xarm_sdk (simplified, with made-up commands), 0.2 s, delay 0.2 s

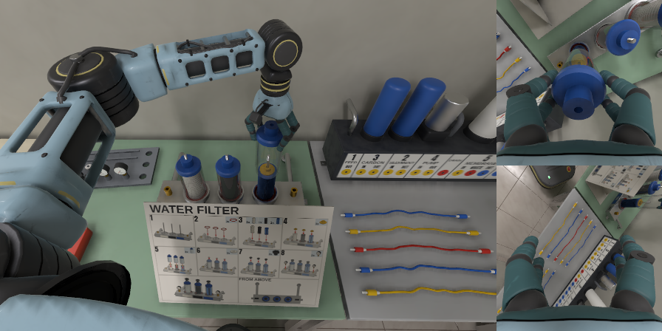R 375 -436 1254, 12 47 -88, 34 81 48, 112, tips 19 -66 131, 19 66 131, -19 66 131, -19 -66 131. L 535 162 1112, 1 0 -100, 11 99 0, 55, tips 19 35 130, 19 -36 131, -19 -36 131, -19 35 131. Base. Head 25 50. Camera 124 31 1507, 58 27 -76, 42 -91 0
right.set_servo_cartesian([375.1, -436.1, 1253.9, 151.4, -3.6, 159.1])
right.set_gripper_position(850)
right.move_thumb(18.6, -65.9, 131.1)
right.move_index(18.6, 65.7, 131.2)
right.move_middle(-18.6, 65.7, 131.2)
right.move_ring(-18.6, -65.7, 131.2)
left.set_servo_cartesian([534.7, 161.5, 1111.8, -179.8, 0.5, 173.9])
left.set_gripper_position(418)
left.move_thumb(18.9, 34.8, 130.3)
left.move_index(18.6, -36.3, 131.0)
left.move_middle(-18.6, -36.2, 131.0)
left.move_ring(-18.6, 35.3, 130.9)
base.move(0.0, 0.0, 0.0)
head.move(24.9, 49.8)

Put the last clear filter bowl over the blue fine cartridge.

right.set_servo_cartesian([374.9, -436.1, 1254.1, 151.4, -3.6, 159.1])
right.move_thumb(18.6, -65.8, 131.2)
left.set_servo_cartesian([534.4, 161.3, 1039.5, -179.8, 0.6, 173.9])
left.set_gripper_position(303)
left.move_thumb(17.8, 15.8, 126.4)
left.move_index(21.6, -4.3, 122.1)
left.move_middle(-15.6, -3.2, 122.0)
left.move_ring(-15.6, 4.3, 121.9)
base.move(0.0, 0.1, 0.0)
head.move(24.8, 49.9)
